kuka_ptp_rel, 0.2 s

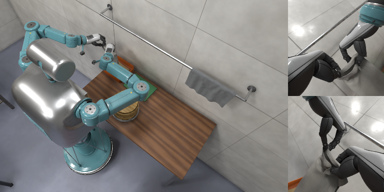R joints 87 23 -86 118 19 -68 76, 506 51 314, 46 25 -85, 74 41 52, 0, tips 17 41 123, 21 55 125, 4 54 125. L joints 89 55 -81 135 27 -63 72, 498 121 345, 50 -19 -85, -79 31 -53, 0, tips 14 -44 123, 21 -55 125, 4 -55 124. Torso joints 367. Base. Camera -149 -666 1372, 42 27 -87, 61 -79 6

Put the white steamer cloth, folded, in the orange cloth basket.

R: PTP_REL {A1 -0.88, A2 -0.26, A3 -0.41, A4 -0.97, A5 -1.28, A6 2.01, A7 -0.29}
L: PTP_REL {A1 -0.22, A2 0.71, A3 0.07, A4 0.02, A5 -0.05, A6 0.46, A7 -0.15}
